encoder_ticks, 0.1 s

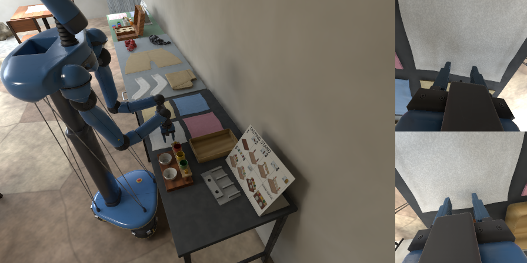R joints -36 9 92 0 -102 -66, 415 27 857, 0 0 -100, 98 21 0, 50. L joints -4 -9 112 0 -104 -74, 379 196 857, 0 0 -100, -98 -21 0, 49. Torso joints 742. Base. Camera 516 -1163 2015, 6 73 -68, 99 -11 -3
1639,2156,3095,2049,892,1294,50,2003,1950,3325,2046,869,1209,49,742,0,0,2048

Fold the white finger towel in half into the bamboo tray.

1640,2156,3090,2049,896,1294,50,2003,1948,3322,2046,874,1210,49,742,0,0,2048
